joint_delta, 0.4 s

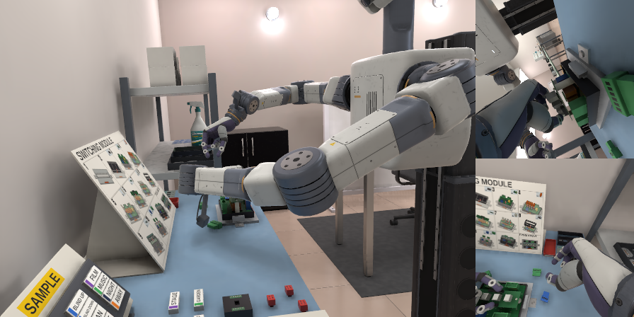R joints 112 84 -115 123 -111 43 -106, 515 -298 164, 13 49 -86, 97 -26 0, 10, tips 15 29 124, 15 65 126, 6 44 75, -10 40 66, -22 39 60. L joints 65 10 -79 65 -39 77 7, 468 -152 81, -5 -95 -30, 100 -6 3, 10, tips 15 -29 124, 15 -65 125, 7 -43 71, -10 -41 63, -22 -39 56. Torso joints 636. Base. Camera 560 860 351, -11 -98 -18, -99 12 -6

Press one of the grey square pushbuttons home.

R500500500500499500501500t500500500i500499500m500500499r500500500l501500499 L509505504514504497514501t500500500i500500500m500500502r500500503l500500503 B500500500
